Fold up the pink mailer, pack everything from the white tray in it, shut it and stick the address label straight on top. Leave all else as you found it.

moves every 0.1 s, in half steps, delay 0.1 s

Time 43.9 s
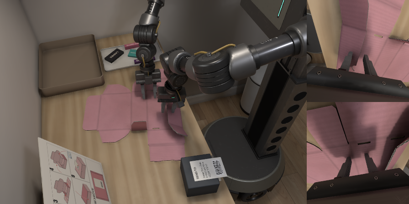C550 R487741462502594465599502511040e503641534 L507735436487599500401487494033e535634389

L497548497499498501500
L497544497
hold
hold
hold
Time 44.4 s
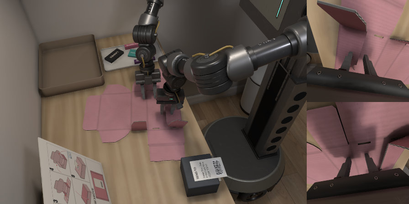C550 R487741462503594465599501511041e503641534 L506737436487599499401487493033e535636390

L511484499500500497503
L524440500500500492512e494452483
L534408501501500487500e489428485
L544402499501500484504e493428480
L559434483501500487500
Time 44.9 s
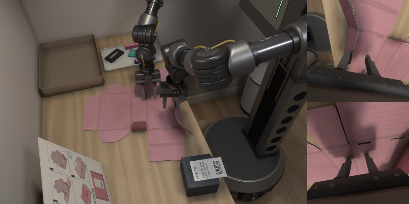C550 R487741462503594465599501511041e503641534 L512724437493600500400493493049e534628387

L570476464500500492504
L578498452500500494500
L577502451500500494503
L577502451
L578502452501500496504
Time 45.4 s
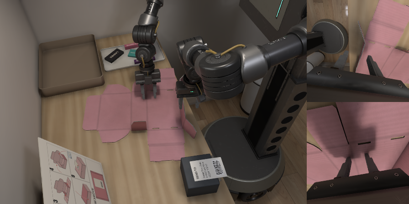C550 R487741462503594465599501511041e503641534 L530718427498600500400498493056e537623375

L577502454
L570508456500500497500
L545534471e517524478
L516562488
L500566494500500497500
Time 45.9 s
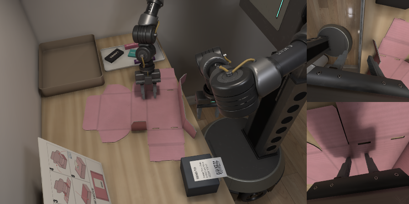C550 R487741462503594466599501511041e503641534 L547723418500600500400500493060e544626363

L491556489
L476534470
L460516458
L446504462
L438502476500500500506
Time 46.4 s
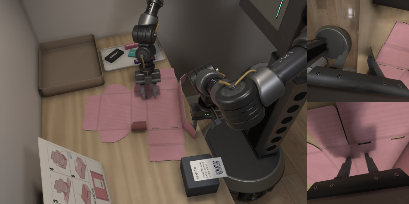C550 R487741462503594465599501511041e503641534 L541732411501600500400501493060e548633360

L439500493
L445500510
L449502529e474494538
L454502542500500500484
L459502552
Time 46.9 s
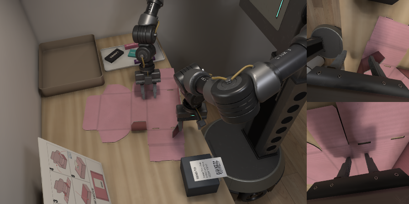C550 R487741462503594466599501511041e503641534 L527733413501600500400501493066e545632363

L465502557500500500466
L477502558
L490500556500500500469
L499500548
L505500539501500501482
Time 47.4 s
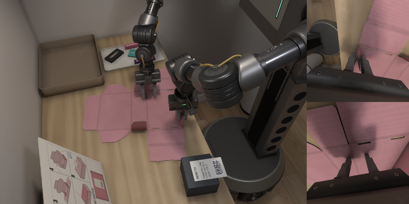C550 R487741462503594465599501511041e503641534 L522732426501600500400501493014e539633376

L508502526
L508502518
hold
L499502510501504499514
L496502504
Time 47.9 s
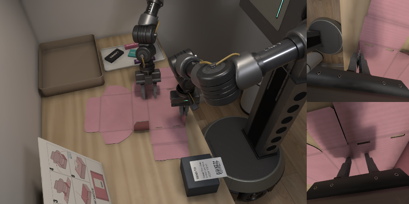C550 R488741462504594466599500512041e503641534 L524733430500600500400500491008e538634379

L494500500
L496492496500502500500
L497480494
L497460497e494464495
L494446500500500500514
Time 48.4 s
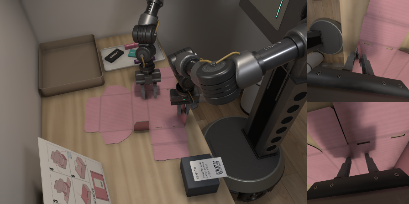C550 R488741462504594466599500512041e503641534 L523730430500600500400500493023e538633379

L485450505506500500500
L471470508514500499525
L457500512521500500500
L448522515526500502534
L444532517528500501500
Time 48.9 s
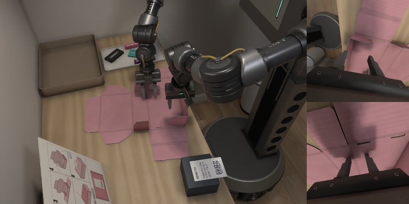C550 R488741462504594466599500512041e503641534 L517722432500599511400500493068e538626375

L443530518528500501500
L462520512517500502500
L485510505507500501500
hold
hold
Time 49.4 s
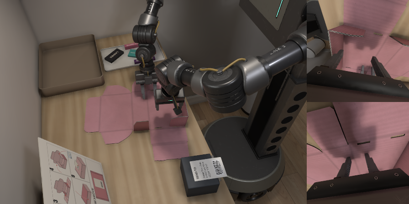C550 R488741462504594466599500512041e503641534 L508727435499597526400501493085e540633372

L496546513
R500510500 L494584524501498501500
R504474498500504500500 L498580523
R510432498501506501500 L498546511
R527406509507506501500 L500526506
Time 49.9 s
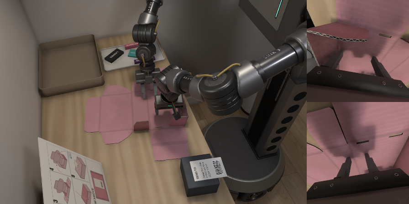C550 R488738462503594466599500510041e503640535 L508739439498596526400500492085e541641377

R552412523517504502503e484430512 L504522504e499510513
R570424533523502502500e487432496
R574436537526500502507e491440483
R581462539524500500500e495462482 L503516503
R589488535518500501504e498484482
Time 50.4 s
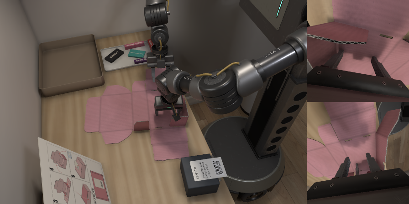C550 R503718469500598481600501508048e499624537 L507741439498597526400500492084e541642379

R595504535514500499500
R594506534514500499504
R594506534514498499500
R594506534514498499503
R594506534513500498500e507508447
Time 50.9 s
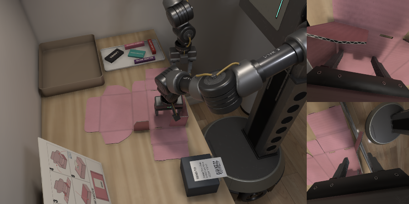C550 R527718477499600493600501508059e500624531 L507741439498597526400500492084e540642379

R586510530511500499500e510504436
R555536520e513520450 L503516503
R520562508e512548484
R497566506501500499500
R488554513
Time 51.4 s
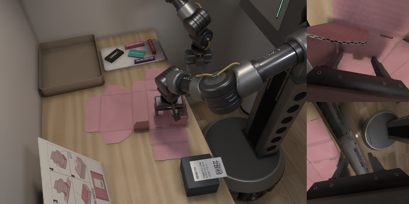C550 R542727482499600500600501508059e502629520 L507741439498597526400500492084e540642379

R473532527
R456514536
R441504530
R433502517500500500506
R439500499
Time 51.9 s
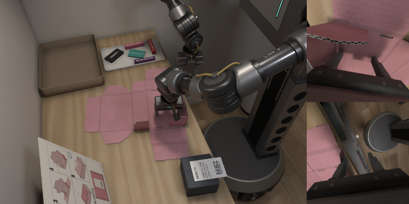C550 R532732489500600500600500508059e501634531 L507741439498597526400500492084e540642379

R447500484
R454500464
R458500451500502500485e500488462
R468500444
R472500442499500501467
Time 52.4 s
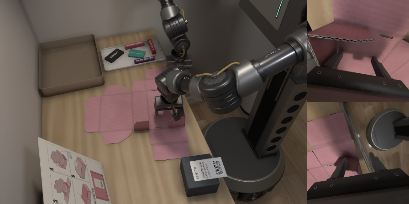C550 R520732482500600500600500508065e501631531 L507741439498597526400500492084e540642379

R486500441
R497500446500500500470
R508500453
R507500460499500501481
R507502471
